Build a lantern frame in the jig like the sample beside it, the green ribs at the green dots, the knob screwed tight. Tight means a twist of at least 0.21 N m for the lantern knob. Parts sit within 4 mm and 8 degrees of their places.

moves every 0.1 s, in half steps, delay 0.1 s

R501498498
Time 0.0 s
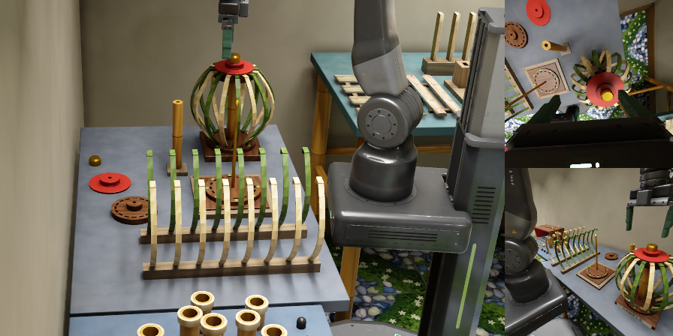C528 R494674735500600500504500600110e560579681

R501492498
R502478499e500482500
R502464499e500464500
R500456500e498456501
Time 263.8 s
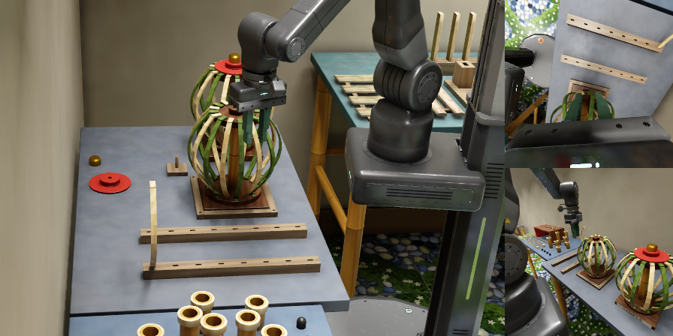C528 R508691644500600501411501454024e571571676

R448480386501514502500
R448478386501516502500
R448478388501518502500
R441482392501518502500
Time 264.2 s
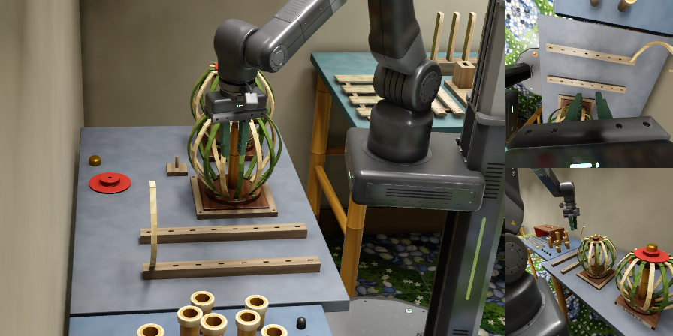C528 R497687619500600503407501464024e562577662

R434490394502518501500
R424506403502518499500
R417520409500516500500
R412532422499514502500
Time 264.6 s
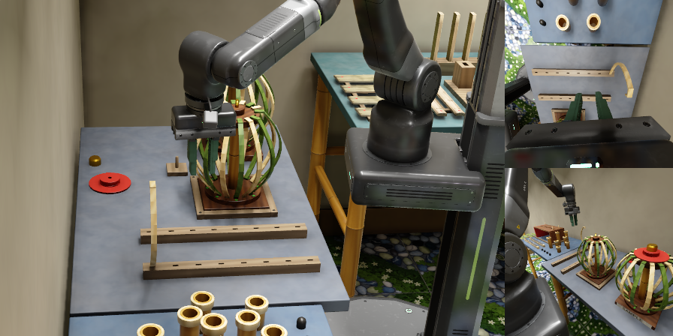C528 R482687596500600505403501477024e551590647

R416542434499512502500
R432546455501510502500
R452544478501506502500
R474542503
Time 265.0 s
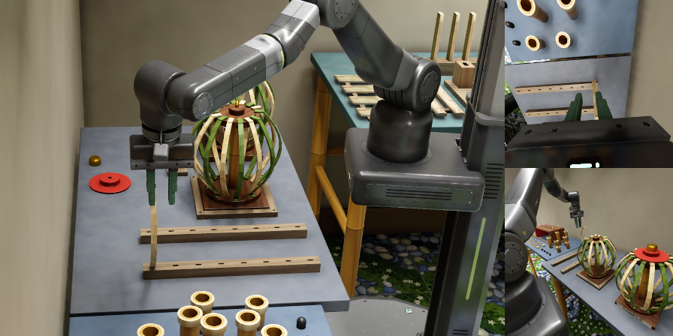C528 R465696583500600506401501485024e538609634

R489542520
R496538524
R500530521498500501476
R499518513
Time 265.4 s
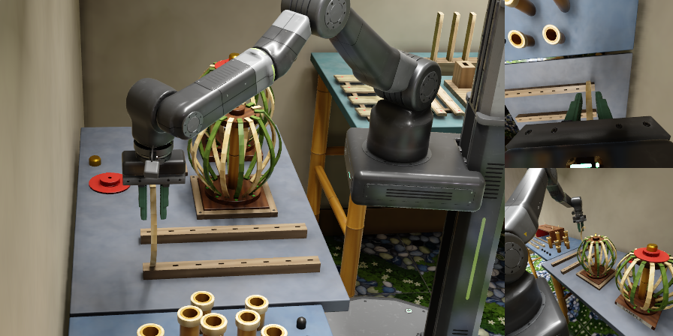C528 R462705586499600505401500486024e534614633

hold
hold
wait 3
R503498503
R503496503
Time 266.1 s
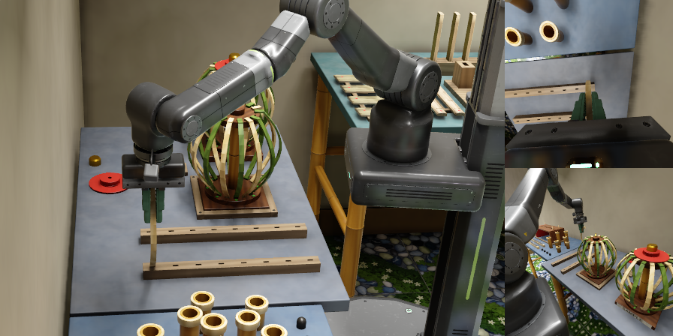C528 R462707587500600505401500486010e533614633

hold
hold
R502484501
R502470501
R503458503
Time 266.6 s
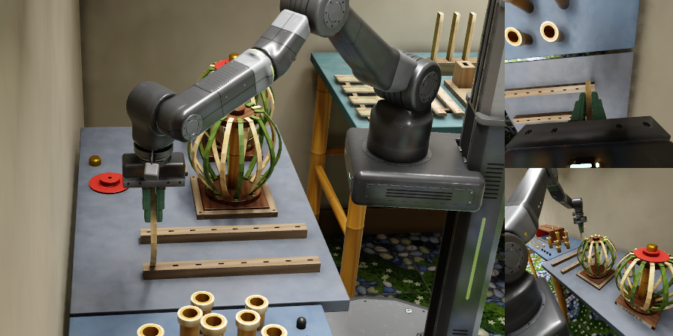C528 R462706587499600505401500486010e534613634

R506456507500498500500
R518462522500490500500
R532472541500482500500
R553480564499474498500
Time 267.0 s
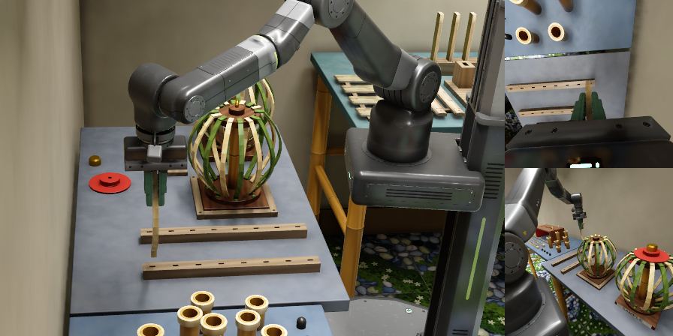C528 R464697589499600505401500483010e536608636

R570484582499470498500
R581488592499468498500
R586492595501466498500
R589496592501466498500
